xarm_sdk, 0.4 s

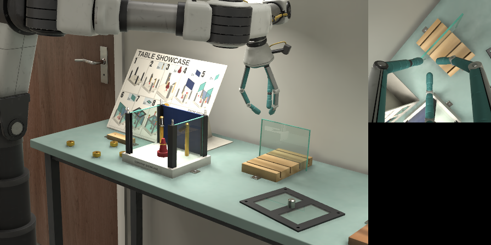R 650 -362 173, 25 -4 -97, -95 -23 -23, 32, tips 0 -23 199, 19 11 199, -19 11 200. Base. Camera -796 -1332 637, 72 64 -28, 67 -74 1
arm.set_servo_cartesian([650.3, -362.2, 172.5, -166.4, -5.5, -77.8])
arm.set_gripper_position(155)
arm.move_thumb(0.0, -22.6, 199.4)
arm.move_index(19.2, 11.1, 199.2)
arm.move_middle(-19.3, 11.0, 199.8)
base.move(0.0, 0.0, 0.0)

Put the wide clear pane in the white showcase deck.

arm.set_servo_cartesian([678.5, -411.1, 156.0, -179.9, -0.3, -89.6])
arm.move_index(19.1, 10.9, 199.2)
arm.move_middle(-19.3, 11.0, 199.9)
base.move(0.0, 0.2, 0.0)
